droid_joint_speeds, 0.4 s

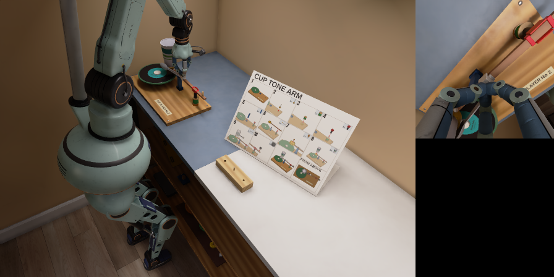R joints -27 16 119 -6 38 -161, 357 189 949, 2 1 -100, -97 -22 -2, 0, tips 0 -4 145, 4 4 145, -5 4 145. Torso joints 272. Base. Camera -249 -906 1716, 41 60 -69, 84 -55 3

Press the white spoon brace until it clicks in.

[-0.01, -0.12, -0.01, 0.02, 0.13, -0.02, 0.91, 0.000, -0.101, 0.087, 0.092, 0.054, 0.134, -0.092, 0.052, 0.132, 0.000, 0.000, 0.000, 0.000]
